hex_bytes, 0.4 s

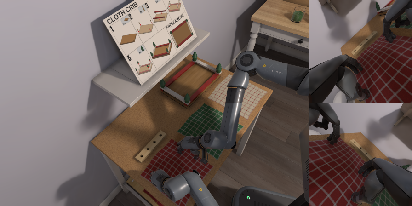R 71 1028 512, 1 100 -1, -86 1 51, 57, tips 17 10 123, 27 83 125, 6 84 125, -13 40 66. L -52 1027 371, 1 100 -1, 66 -1 -75, 58, tips 17 -10 123, 27 -84 125, 6 -84 124, -13 -40 67. Base. Camera 1058, -7 77 63, 100 9 0

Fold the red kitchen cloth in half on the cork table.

80380187A8008008006748008008008008008008008008008008008008167FA88C80080080065E800800800800800800800800800800800800800800800
